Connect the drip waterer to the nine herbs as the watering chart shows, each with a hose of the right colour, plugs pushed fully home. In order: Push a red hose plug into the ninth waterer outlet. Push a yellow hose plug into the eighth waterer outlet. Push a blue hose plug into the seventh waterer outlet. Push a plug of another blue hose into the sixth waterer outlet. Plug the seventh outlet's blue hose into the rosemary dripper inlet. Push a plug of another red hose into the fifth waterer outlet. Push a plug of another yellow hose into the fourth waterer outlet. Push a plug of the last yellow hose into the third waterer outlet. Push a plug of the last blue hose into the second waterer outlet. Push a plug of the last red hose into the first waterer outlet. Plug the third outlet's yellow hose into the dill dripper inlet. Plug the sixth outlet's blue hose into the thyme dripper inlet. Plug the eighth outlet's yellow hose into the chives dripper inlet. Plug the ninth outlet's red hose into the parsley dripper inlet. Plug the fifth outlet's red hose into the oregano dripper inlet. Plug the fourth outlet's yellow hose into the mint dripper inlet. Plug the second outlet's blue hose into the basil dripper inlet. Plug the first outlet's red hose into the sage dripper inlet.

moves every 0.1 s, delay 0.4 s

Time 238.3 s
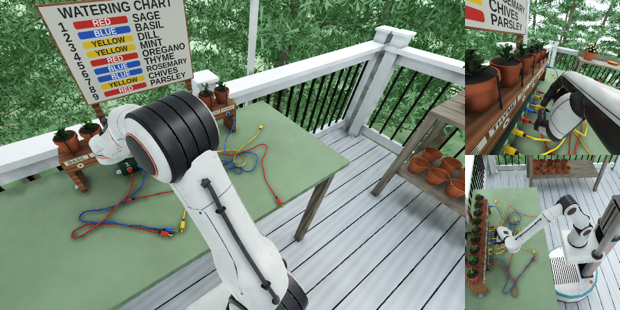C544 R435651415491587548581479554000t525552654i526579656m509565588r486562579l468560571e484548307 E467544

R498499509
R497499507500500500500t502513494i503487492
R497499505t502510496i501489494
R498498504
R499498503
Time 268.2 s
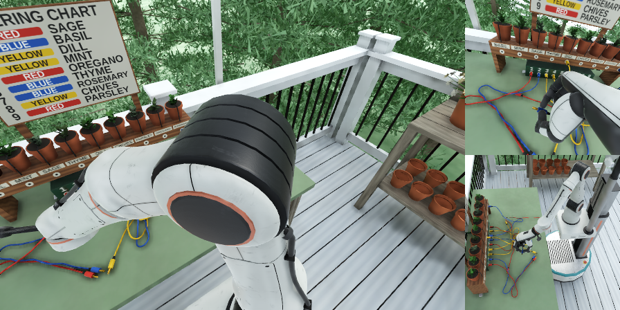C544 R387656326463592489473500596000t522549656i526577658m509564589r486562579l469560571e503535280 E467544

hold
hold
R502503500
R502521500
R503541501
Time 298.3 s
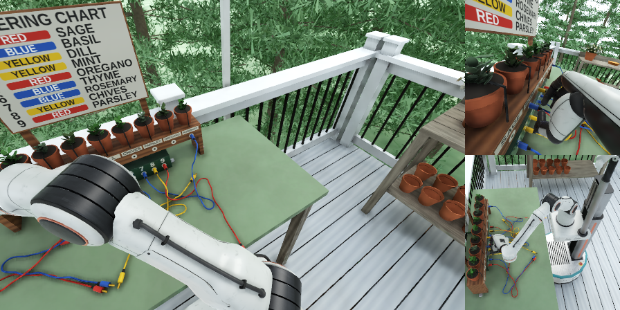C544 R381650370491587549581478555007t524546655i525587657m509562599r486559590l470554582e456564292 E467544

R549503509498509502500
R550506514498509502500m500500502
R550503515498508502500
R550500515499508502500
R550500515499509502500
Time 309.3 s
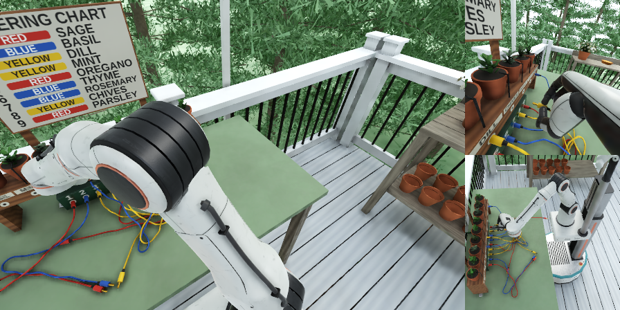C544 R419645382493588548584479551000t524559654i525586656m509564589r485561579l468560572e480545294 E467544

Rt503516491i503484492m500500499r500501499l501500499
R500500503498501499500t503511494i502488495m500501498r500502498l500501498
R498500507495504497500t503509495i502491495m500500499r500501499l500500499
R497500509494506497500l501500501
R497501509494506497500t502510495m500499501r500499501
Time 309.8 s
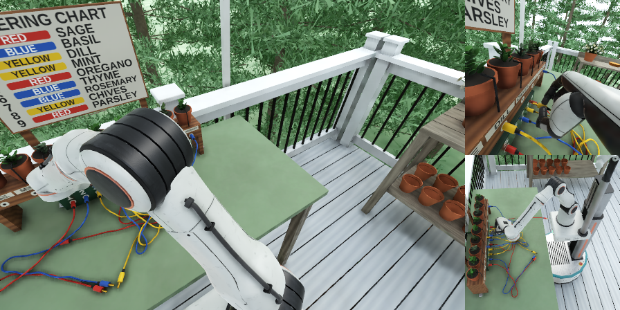C544 R415650385491587548581479554000t524559654i525586656m509564589r485561579l468560572e476548296 E467544

R496500509496504498500t502512493i502488494
R495499509498501499500t502511494i501490495
R497498508i502489495
R498499506t502510494i502490495
R498498504t502509495i502491496m500500501
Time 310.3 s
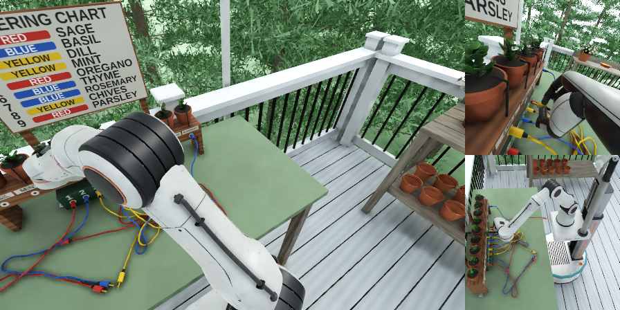C544 R414651388499591541584479549000t524559654i526586656m509564587r485562578l468560571e471552300 E467544

R499497502l501499501
R499497502t502510495i501490495
R499498503t502509495i501491495
R499498503t503510495
R499498503t503512493i502488494
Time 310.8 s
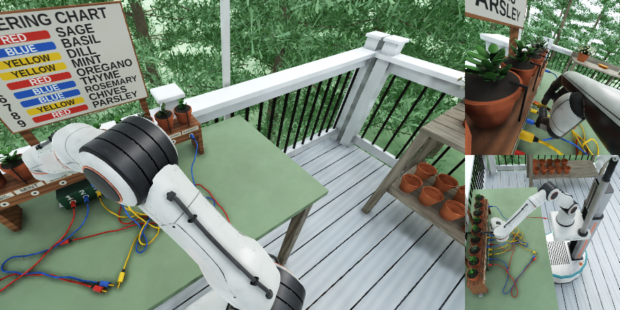C544 R411651392500592539585479549000t524559654i526586656m509564588r486561579l468560572e469555303 E467544

R499498503t504515492i503486493
R499498504t504517490i503483491
R499498504t505519489i504481490
Rt505521487i504479488
hold
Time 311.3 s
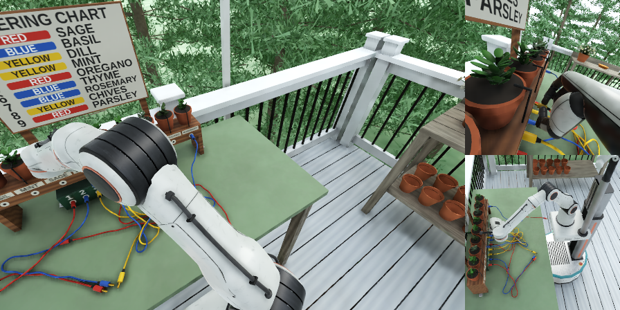C544 R410651393500592539585479549000t523559654i525586656m509564589r486561579l469559572e468556303 E467544

hold
R501499500t504514492i503486493
Rt501503499i501496499
Rt500499500i500501500
R501499499t500498500i500502500
R504499497502499501500t500497500i499502500
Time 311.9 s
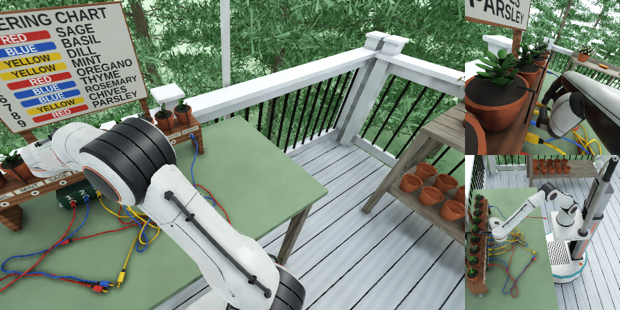C544 R410651394500592540585479549000t523559654i525586656m509564589r486561579l469559572e468557304 E467544

R508499495504497502500t500497500i499502500
R510499493504496502500i500502500
R510499493504496502500t501493500i500501500m500498506r500498505l501498505
R510500494504497503500i500499500m500499508r500498506
R510500494504497503500t501494500i500497500m500500508r500499504l500499503
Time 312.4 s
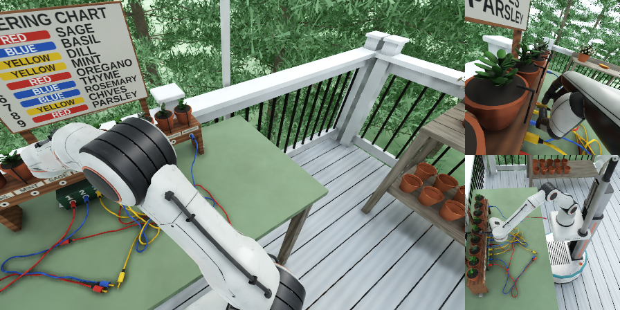C544 R410651393499591541584479549000t523557654i525588656m509564589r486561579l469559572e468556303 E467544

R506499496i500496500m500500508r500496505l501497504
Rm500500503r500497505l502497505
Rt500499501i500499500m500500503r500498505
Rm500500503r500500503l501500502
R502499499t500502500i500497500m500499505r500501504l500501503
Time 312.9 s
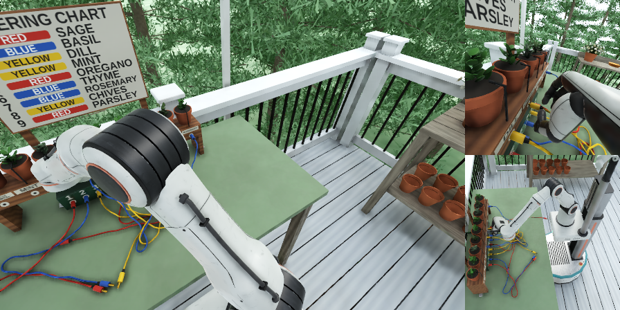C544 R414651390491588548582479554005t524549654i525589656m509563597r486559585l469557577e475550299 E467544

Rt500505500i500495500
Ri500495500l500501502
Rt500504500i501495500
Rt500503500i501495500
Rt500503500i501495500
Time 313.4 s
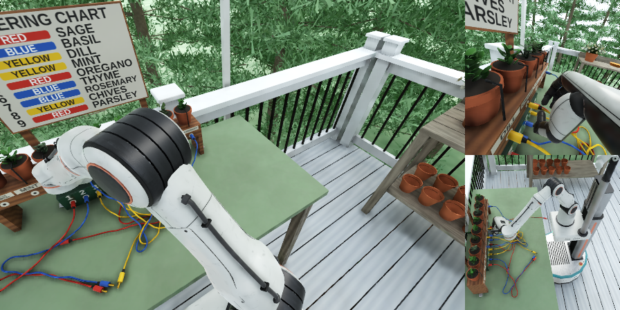C544 R415651390491587548582479554005t524548655i525586657m509562604r486557592l470554583e475549298 E467544

Rt500503500i500495500
Rt500504500i500496500
R501499500t500504500i500499500
R500499502t501502499i501497498
R499499504t501504497i501494497m500500498r500500498l500501498
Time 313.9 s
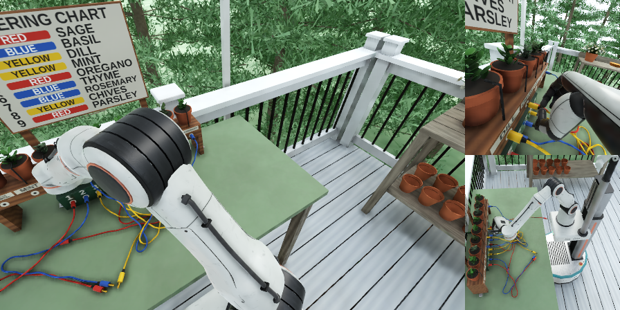C544 R415651390491587548582479554000t524554655i526578657m509561605r486557594l470555585e475549298 E467544

R497498505m500500496r500500496l501501497
R496498506i501494497m500500496r500500496l501501497
R494498508t502506498i501493497m500500496r500501496l500501497
R493498510t502506497m500500496r500501497l500501497
R492497511t502507497i502492496m500500496r500501497l500500497
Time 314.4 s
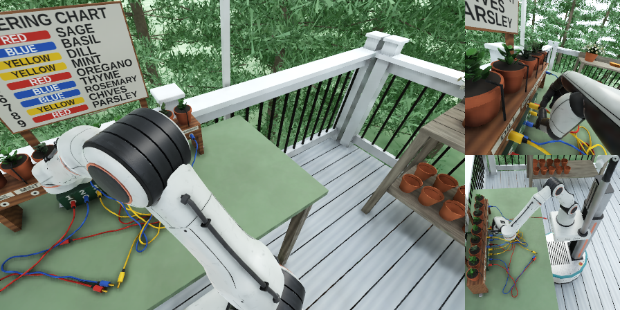C544 R414651391491587548582479554000t523555655i526576657m509561605r486557593l470556584e475550299 E467544

R492497511i502491496m500501496r500501497
R495499509500499500500t502508496r500501497l500500498
Ri502490495m499501497r500501497l500501498
hold
Rt502510496i502489495m500500498r500501498l501501498
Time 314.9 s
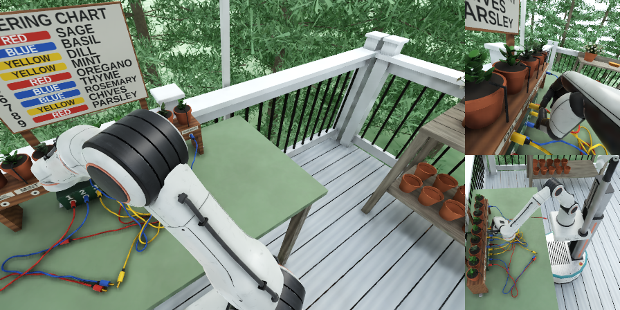C544 R413650392491587548582479553000t523555655i526576657m510562598r486558587l469557579e473551300 E467544

hold
Rt502511495i502488494m500500498r499501498l500501498
R495499508
R498499503t502506496i501494495m500500502r500499502l501499502
R501499499t502496499i500504498l501497504
R502499498t501489501i499512499m500500508r500499507l501497508
R503496498499498500500t500488502i498513501m500499506r500499505
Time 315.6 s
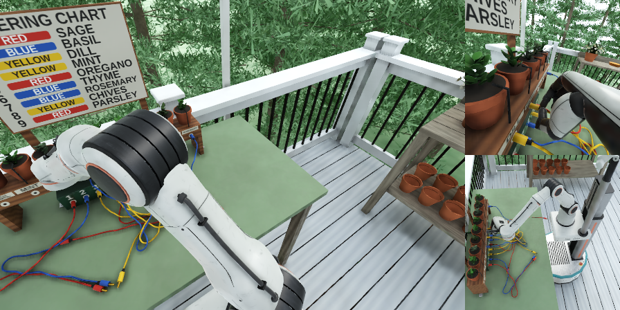C544 R413650393492587548582479553000t523556655i526576657m509563593r486560582l469559574e473551300 E467544

R504483498496488501500t500493501i499508501m500500504l500500505
R507469496492479502500m500500503r500500503
R515466488491475502500t500500499m500500503r500500503l501500502
R521474481491475501500m499500503r500500503
R529485478491475500500m499500503r500499502
